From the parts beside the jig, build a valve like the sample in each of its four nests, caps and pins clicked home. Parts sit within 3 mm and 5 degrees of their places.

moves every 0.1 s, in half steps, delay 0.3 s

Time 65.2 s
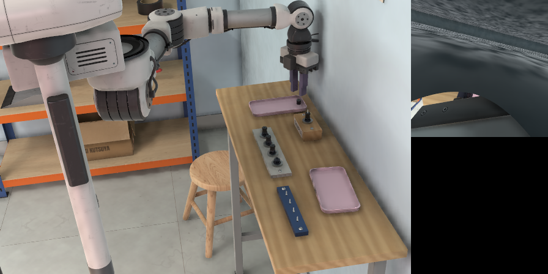C531 R551686604500600500554500416026e461624590

R498526499
R500514500
hold
hold
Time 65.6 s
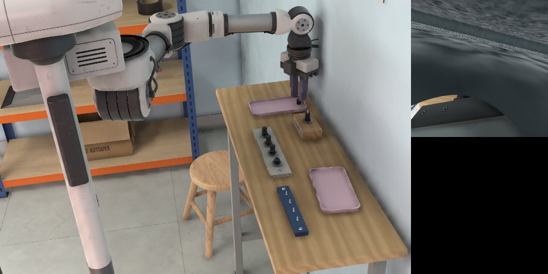C531 R551691603499600500554500416026e462626590

R500500500500500500484
hold
hold
hold
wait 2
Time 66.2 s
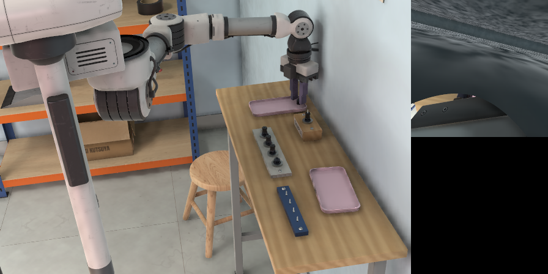C531 R551693603500600500554500416026e462627590

hold
R500500500500500500497
R500500500500500500497
R500500500500500500497
hold
R500498500
R500482500
R500460500
R498432499
R498416493e496462499
